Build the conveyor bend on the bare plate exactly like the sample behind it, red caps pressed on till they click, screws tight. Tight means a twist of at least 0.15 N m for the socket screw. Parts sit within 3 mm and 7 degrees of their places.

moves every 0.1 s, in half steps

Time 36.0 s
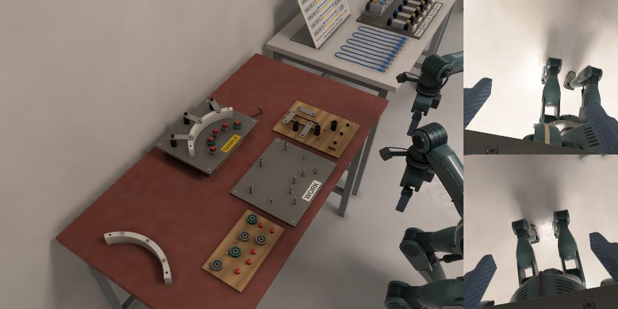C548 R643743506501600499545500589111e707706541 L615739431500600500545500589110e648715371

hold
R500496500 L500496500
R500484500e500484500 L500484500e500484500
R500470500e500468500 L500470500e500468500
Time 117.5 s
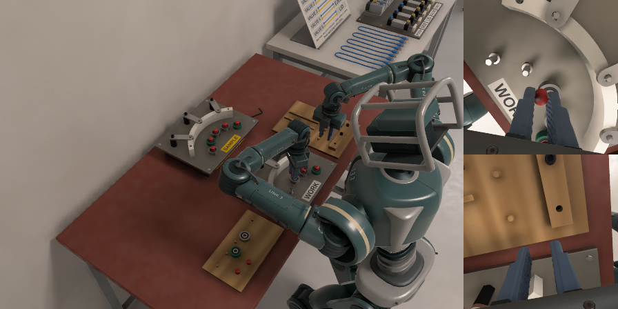C548 R586797545500600500588500453027e658727556 L549795496501600499471501596015e499730441

R570506554501400498500e577526486 L514514528
R570508555501402498500 L504508512
R560514546501416498500
R542522531501442498500
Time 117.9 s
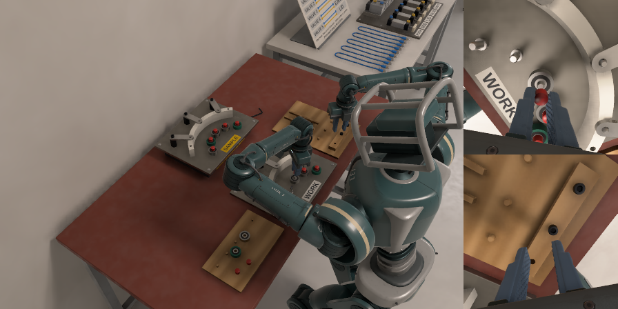C548 R601799556500600499598500521027e674734552 L551796500501600500471500596015e501731445

R522520516501468498500
R508510507
hold
hold
hold
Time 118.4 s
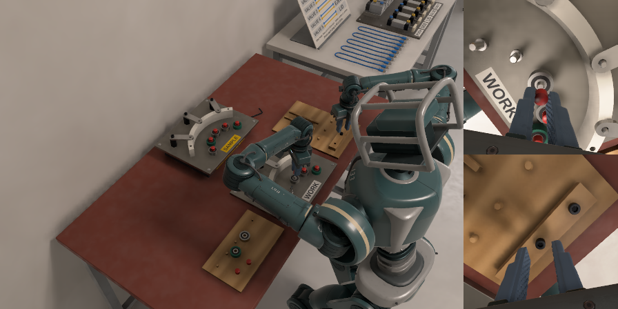C548 R604802558501600499594499535027e677735551 L551796500501600500471500596015e501731445

R498512499 L500510500
R500524500 L500518500
R500528500 L500520500
R500524500 L501518498
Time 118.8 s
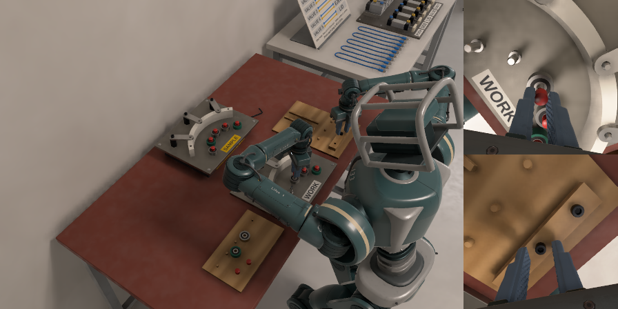C548 R604806558501600499594499535027e676736552 L550799500501600500471500596015e501733445

R500514500 L499514497
R501504498500500500473 L498512499
L500512500
R500500500 L502512501
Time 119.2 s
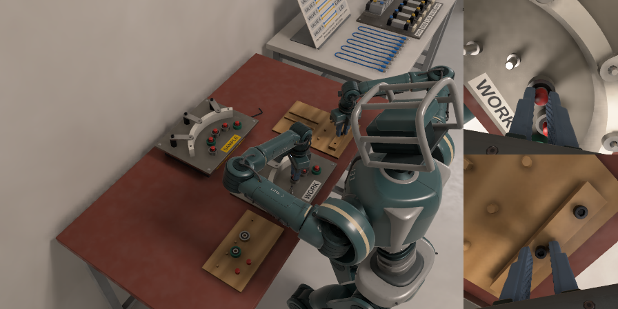C548 R604808558501600499594499535017e676737552 L550802499501600500471500596015e501734445

L500512500
L500512500
hold
L500512500
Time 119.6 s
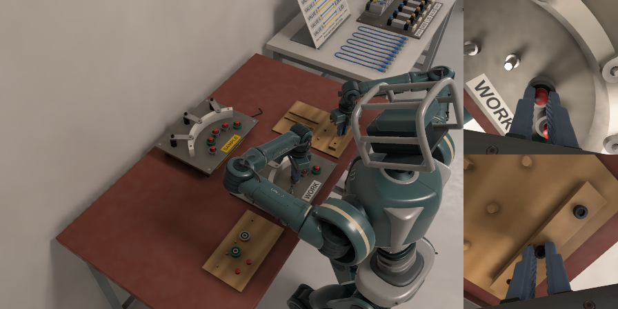C548 R604808558501600499594499535013e676737552 L550803499501600500471500596015e501735445

hold
hold
L500506500e502494501
L500500500
L500498500
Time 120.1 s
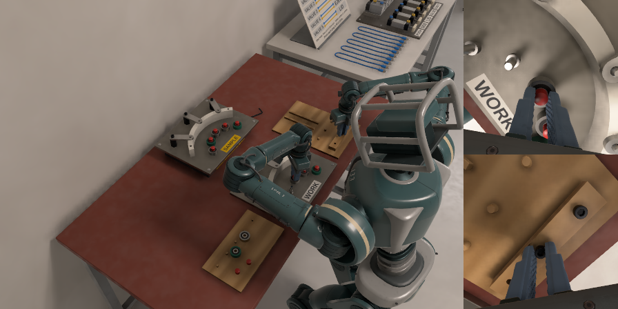C548 R604808558501600499594499535013e676737552 L550803499501600500471500596015e501734445

L500496500
L500494500
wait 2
L500494500500500500510
L500494500500500500509
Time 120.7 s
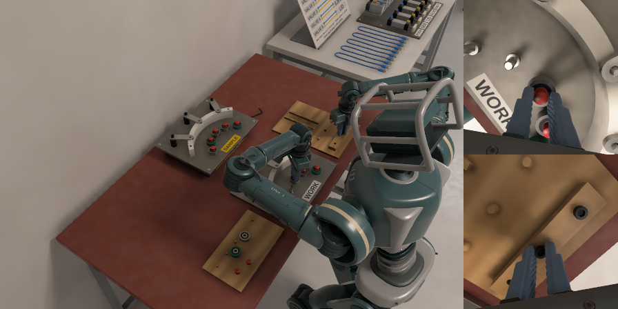C548 R604808558501600499594499535013e676737552 L550802500501600500471500596023e501734445

hold
hold
R500488500 L497490497
R498466499500498500500 L492466491500498500500
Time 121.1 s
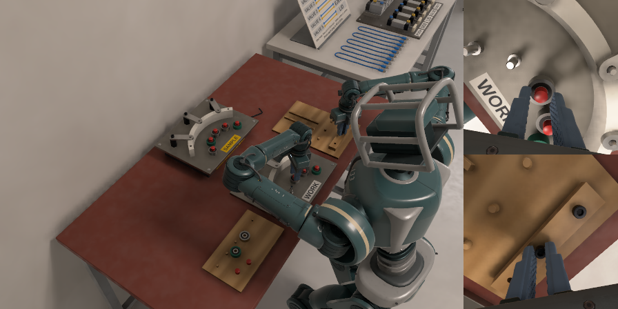C548 R604806558501600499594499535013e676737552 L550800499501600500471500596024e501733445

R482448492500492500500e489476502 L479458470500496500504
R455444478500482500500 L457470439500492500500
R429454467500472500500 L439488418500488500504
R414474460500466500500 L433502412500488500500
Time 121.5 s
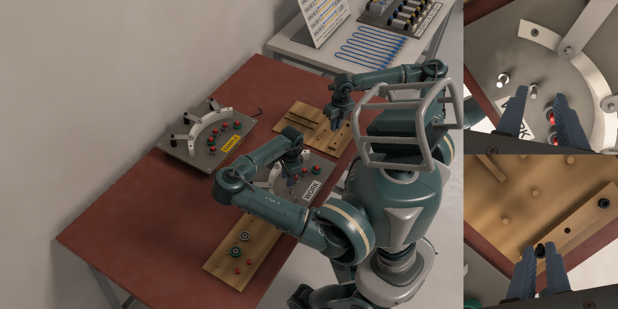C548 R592795553501600499587499550013e668731554 L540795485501600500464500593031e494729431

R409488458500462500500 L433508412500488500504
R409494456500462500500e401476511 L435508412498488499500
R407494458499464502500e399480504 L435508412497488501503
R409494458499464502500e402482496 L435508412499488502500
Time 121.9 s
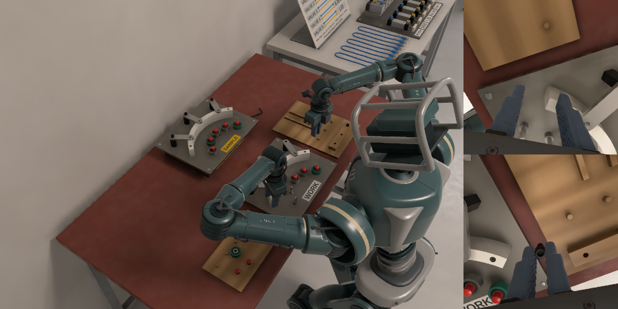C548 R572793544502600499569499572013e646726556 L525797466500600501456500590038e487732405

R409494458500462500500e401492492 L435508412500488500504
R407492456500462500500e401496485 L434508410498488499500
R407492456499462502500e405500480 L435508410498488499503
R407492458499462502500e410500473 L437508411500488500500
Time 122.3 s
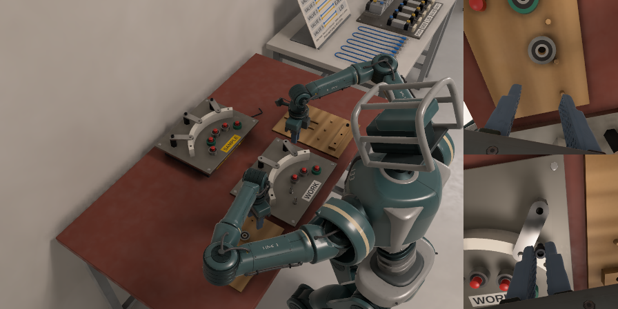C548 R551792534502600499545500589013e624724553 L511798446501600501448500585045e490736377

R409494458501464503500 L435508412499488502504
R409494458501464503500 L435510412497488501500
R410494459500464500500 L445516426498490499500
R410496459500464500500 L462522449500492500500
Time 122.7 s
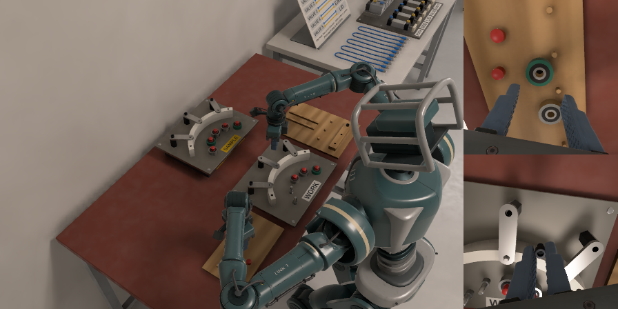C548 R531791525502600499519500598013e604726545 L499801429501600501441500581049e501743355

R425502466501470503500 L478520471
R448512478501478503500 L491510489
R472514490499488502500
R491508497
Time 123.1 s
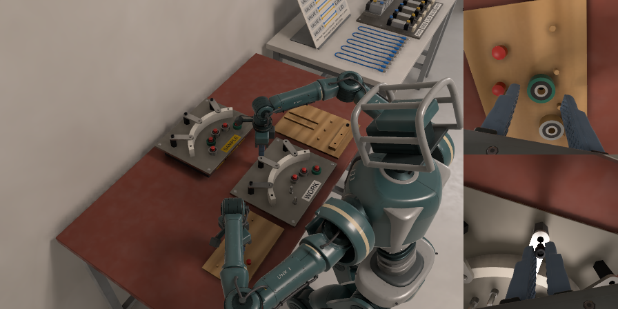C548 R521793520501600499505500600013e593730537 L497803426501600501440499580049e504744351

R498502499
hold
hold
R502512501 L499514502
R502522501 L499528502
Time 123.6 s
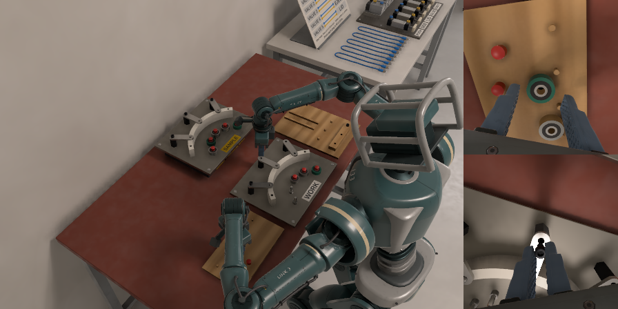C548 R521794520501600499505501600013e593730537 L497804426500600501440499580049e503744351

R502520501 L500532500
R500514500 L500528500
R500512500 L500516500
R500514500
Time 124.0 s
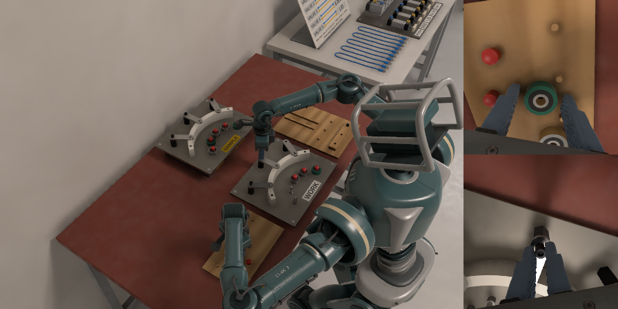C548 R521797520501600499505501600013e593732537 L497810426501600501440500580049e503745352

R500510500
L500500500
hold
L500500500500500500460
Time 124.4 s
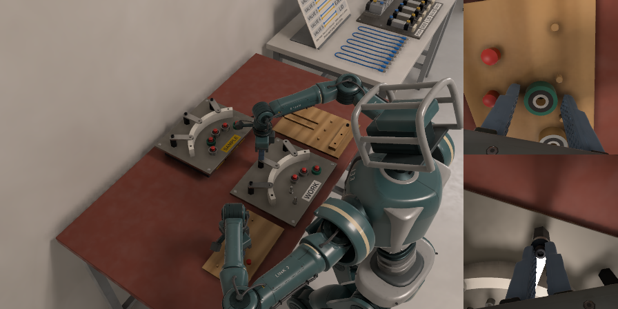C548 R521798520501600499505501600013e593733537 L497810426500600501440499580049e503745352

L500500500500500500460
L500500500500500500460
L500500500500500500463
hold
hold
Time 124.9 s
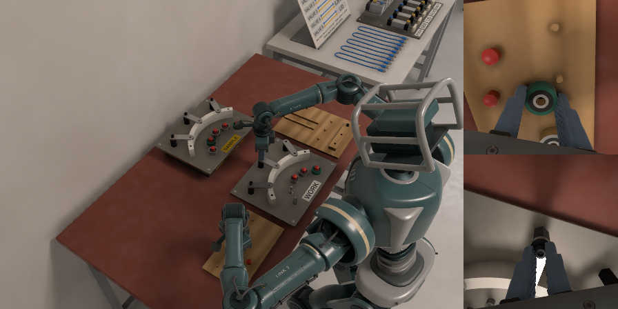C548 R521798520501600499505501600013e593733537 L497810426500600501440499580033e503745352

hold
hold
R500504500501544498500e498490495
R500504500501590498500
R500504500500608500500
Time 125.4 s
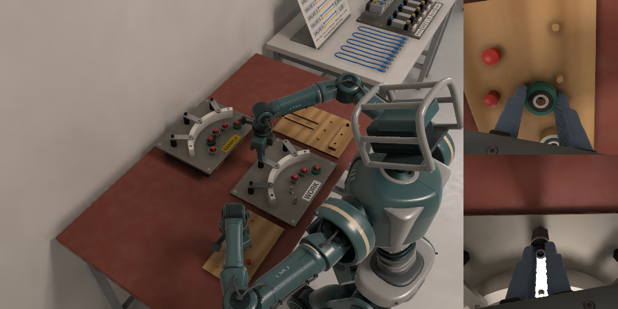C548 R521798520501600500546500589013e592731537 L497810426500600501440499580033e503745352

R500504500500610500500
R500504500500610500500
R500504500500610500500
R500504500500608500500e496484492
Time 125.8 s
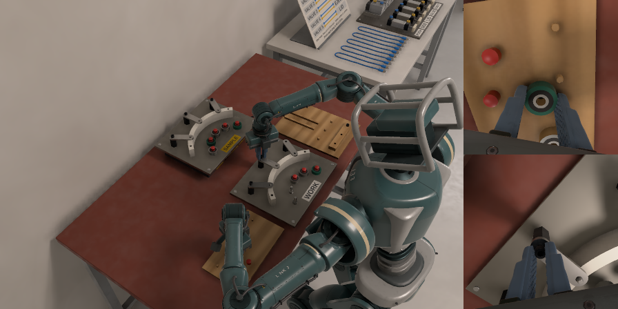C548 R521798520501600500596499527013e592729536 L497810426500600501440499580033e503745352

R500504500500608500500
R499504502500610500500
R499504502501608498500
R499504502501608498500
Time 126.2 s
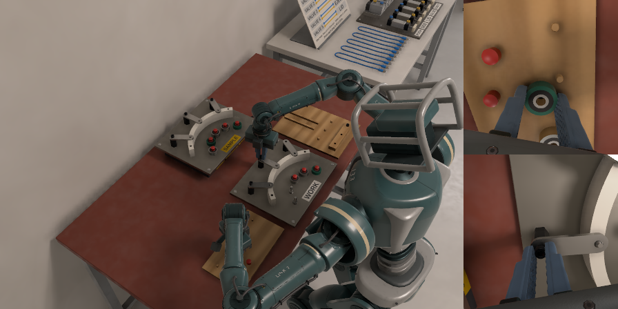C548 R521798520501600500586499448013e592726534 L497810426500600501440499580033e503745352

R499504502500608500500
R499504502500610500500e497482490
R499504502502610501500
R501504503502610501500
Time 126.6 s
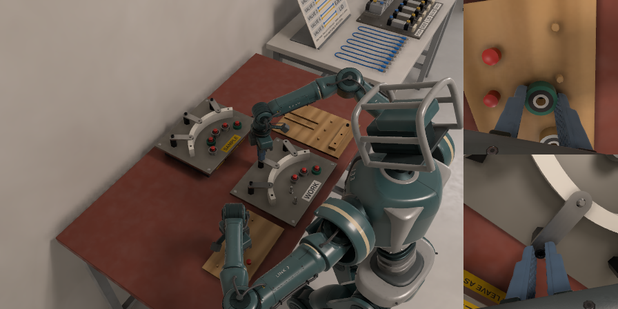C548 R521798520501600500521500402013e591722532 L497810426500600501440499580033e503745352

R501504503500608500500
R501504503501608498500
R501504503501608498500e495480484
R501504503500610500500
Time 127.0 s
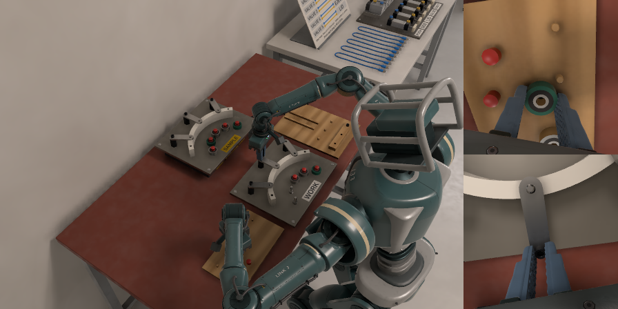C548 R521798520501600499443500418013e590719530 L497810426500600501440499580033e503745352

R501504503502608501500
R501504503501610498500e497492490
R504504501501610498500
R504504501501608498500e500500500
